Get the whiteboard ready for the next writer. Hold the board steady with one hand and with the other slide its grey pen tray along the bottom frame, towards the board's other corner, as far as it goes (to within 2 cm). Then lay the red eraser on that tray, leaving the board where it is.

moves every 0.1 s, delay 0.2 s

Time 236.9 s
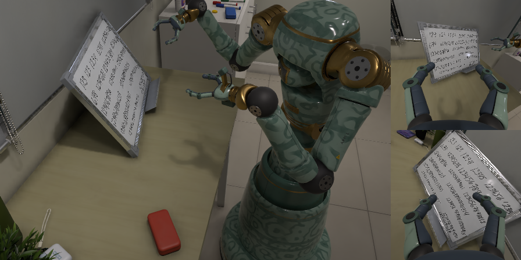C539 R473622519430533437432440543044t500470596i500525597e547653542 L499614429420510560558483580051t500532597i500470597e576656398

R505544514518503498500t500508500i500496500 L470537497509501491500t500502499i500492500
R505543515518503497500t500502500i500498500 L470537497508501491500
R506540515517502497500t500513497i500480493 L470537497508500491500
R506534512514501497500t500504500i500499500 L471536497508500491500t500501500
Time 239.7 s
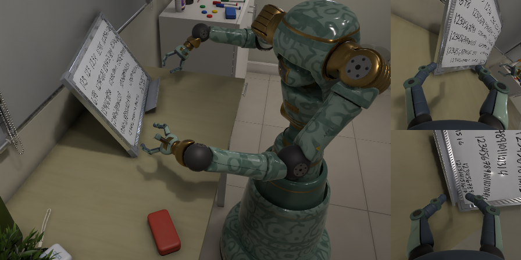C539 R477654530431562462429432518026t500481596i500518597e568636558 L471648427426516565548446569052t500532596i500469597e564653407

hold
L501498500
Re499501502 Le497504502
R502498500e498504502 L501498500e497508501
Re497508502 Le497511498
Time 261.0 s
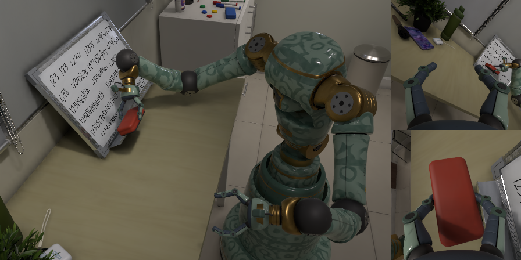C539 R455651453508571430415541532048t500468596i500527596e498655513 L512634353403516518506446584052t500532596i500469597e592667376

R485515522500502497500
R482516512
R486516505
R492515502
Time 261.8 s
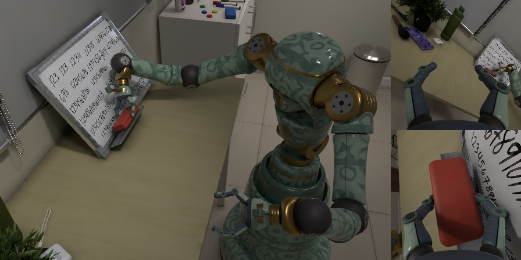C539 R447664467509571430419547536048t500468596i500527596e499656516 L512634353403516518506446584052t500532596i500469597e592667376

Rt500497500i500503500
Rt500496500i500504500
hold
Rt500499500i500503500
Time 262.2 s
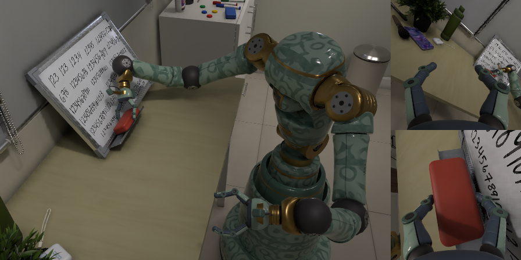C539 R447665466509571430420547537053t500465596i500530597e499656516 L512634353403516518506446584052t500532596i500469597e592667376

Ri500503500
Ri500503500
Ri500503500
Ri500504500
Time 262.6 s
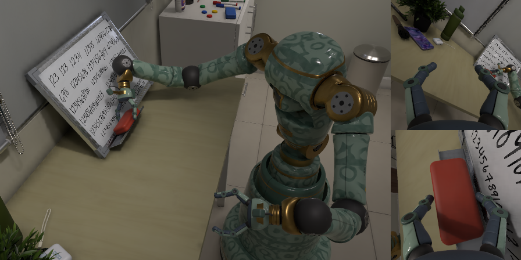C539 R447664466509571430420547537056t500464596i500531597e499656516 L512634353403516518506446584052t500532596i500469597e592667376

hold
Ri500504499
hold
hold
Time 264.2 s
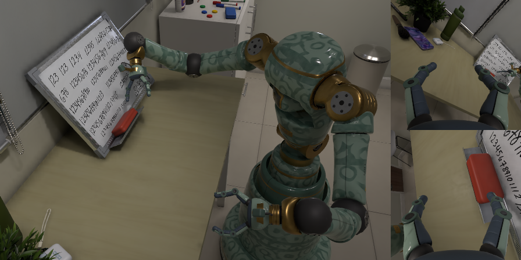C539 R460646474509571430420547537080t500455596i500546596e503650532 L512634354403516518506446584052t500532596i500469597e593667376

hold
hold
hold
hold
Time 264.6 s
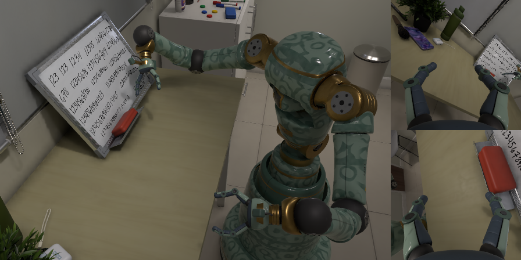C539 R465643475509571430420547537080t500455596i500545596e504649534 L512635353403516518506446584052t500532596i500469597e592667376

hold
hold
hold
hold
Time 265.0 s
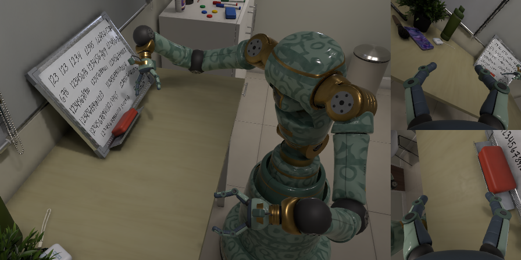C539 R465643475509571430420547537080t500455596i500545596e504649534 L512634353403516518506446584052t500532596i500469597e592667376

R501499501
hold
hold
hold
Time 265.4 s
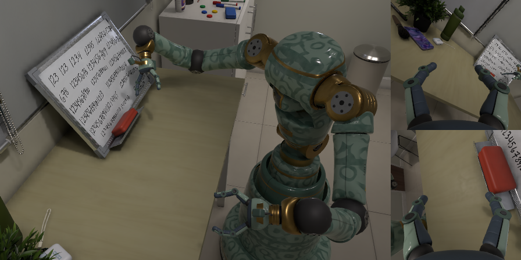C539 R465643475509571430420547537080t500455596i500545596e504649534 L512634353403516518506446584052t500532596i500469597e592667376

done
